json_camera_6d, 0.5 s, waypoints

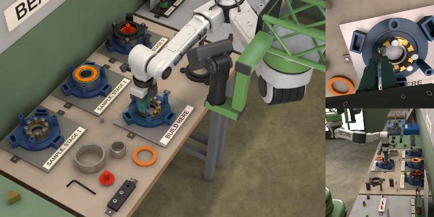R -65 -5 1786, -1 68 74, 51 -63 59, 13. Base. Camera 1364, 0 -68 -73
{"arm": {"position": [-0.065, -0.005, 1.786], "rotation": [-0.860, -0.382, 0.339, 0.511, -0.630, 0.585], "gripper": 0.013}, "base": [0.000, 0.000, 0.000]}

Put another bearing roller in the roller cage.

{"arm": {"position": [-0.065, 0.001, 1.793], "rotation": [-0.859, -0.382, 0.341, 0.511, -0.629, 0.585], "gripper": 0.009}, "base": [0.000, 0.000, 0.000]}
